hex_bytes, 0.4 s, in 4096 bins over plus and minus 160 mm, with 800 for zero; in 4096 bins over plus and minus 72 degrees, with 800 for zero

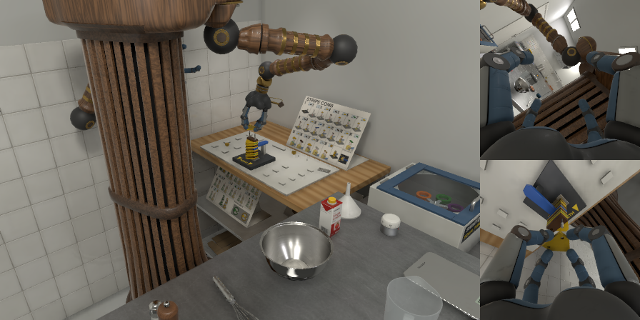R 44 640 1704, -26 96 4, -76 -18 -62, 44, tips 0 -30 179, 32 0 179, 0 34 179, -36 0 179. L -263 329 1667, 66 -30 -69, 3 -90 43, 138, tips 0 79 179, 78 0 179, 0 -79 179, -78 0 179. Base. Camera 1714, -1 44 90, 100 2 0

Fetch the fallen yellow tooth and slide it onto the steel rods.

81E7EE88B80F80C80ED948008008008008008008008008008008008008058017FF8008008004B0800800800800800800800800800800800800800800800
